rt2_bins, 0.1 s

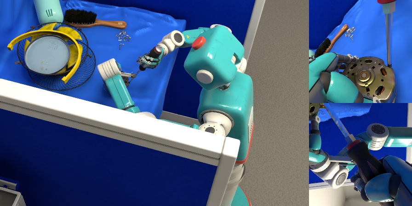R 360 -77 169, 78 51 38, -44 86 -26, 0, tips 9 33 77, 14 31 80, 3 25 76, -8 31 78, -19 31 71. L 428 -65 61, -12 -2 -99, -30 95 2, 63, tips 10 8 81, 14 -69 82, 3 -68 83, -8 -70 79, -18 -63 70. Camera 67 981 1457, 12 -57 -81, -96 -27 4

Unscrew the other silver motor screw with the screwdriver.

0 128 128 127 129 128 128 254 128 128 128 128 128 128 128 128 128 128 128 128 128 128 128 128 128 128 128 128 128 45 128 128 128 128 128 128 128 128 128 128 128 128 128 128 128
